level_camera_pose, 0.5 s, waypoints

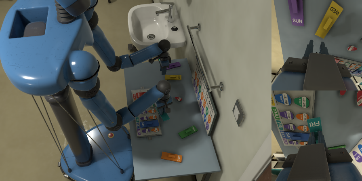R 103 1375 937, 0 100 0, 92 0 40, 13. L 125 1381 1260, 0 100 -1, 22 -1 -98, 26. Base. Camera 1440, -3 78 62, 100 4 0
R526844484500600500592500540013 L531845565500600499522499402026 B500500500

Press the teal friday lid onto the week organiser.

R510845482500600500518500598008 L543846580500600500527500404026
